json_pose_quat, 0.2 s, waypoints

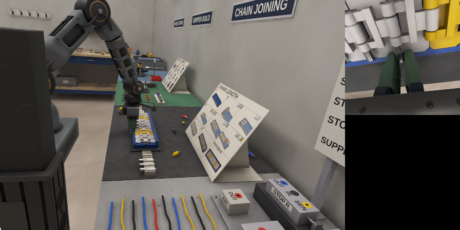R 289 -321 43, 0 0 -100, -100 -3 0, 10. Base. Camera -705 -312 456, 93 -19 -33, -17 -98 8
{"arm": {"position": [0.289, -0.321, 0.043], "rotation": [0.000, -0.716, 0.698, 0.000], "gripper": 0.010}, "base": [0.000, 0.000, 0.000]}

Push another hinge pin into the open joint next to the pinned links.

{"arm": {"position": [0.289, -0.335, 0.042], "rotation": [-0.001, -0.715, 0.699, -0.003], "gripper": 0.000}, "base": [0.000, 0.000, -0.001]}
